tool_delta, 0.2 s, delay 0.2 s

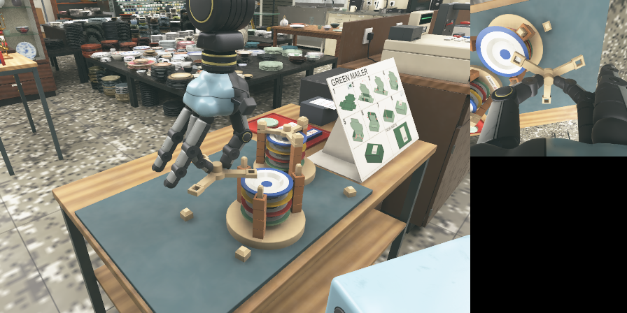R -38 298 544, -5 100 -2, -86 -6 -50, 16, tips 0 -21 175, 30 104 173, 0 18 178, -30 106 171. Camera 480, 0 47 88, 100 0 0

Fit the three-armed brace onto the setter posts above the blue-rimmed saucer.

R530413467500502476486t500510496i500504497m500482493r500494502
